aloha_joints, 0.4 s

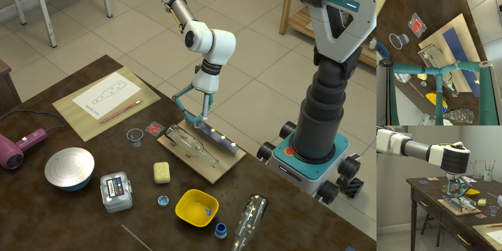R joints 85 59 -83 123 -122 79 127, 544 -192 68, 46 -1 -89, -43 87 -23, 0, tips 0 -5 168, 5 3 168, -5 3 168. Torso joints 262. Camera 1181 463 1087, -47 -48 -74, -70 72 -3
[1.485, 1.033, -1.454, 2.149, -2.129, 1.386, 2.215, 0.00, 0.000, -0.005, 0.168, 0.005, 0.003, 0.168, -0.005, 0.003, 0.168, 0.262]

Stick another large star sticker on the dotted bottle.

[1.471, 1.019, -1.450, 2.127, -2.205, 1.350, 2.222, 0.00, 0.000, -0.002, 0.166, 0.001, 0.001, 0.166, -0.001, 0.001, 0.165, 0.262]
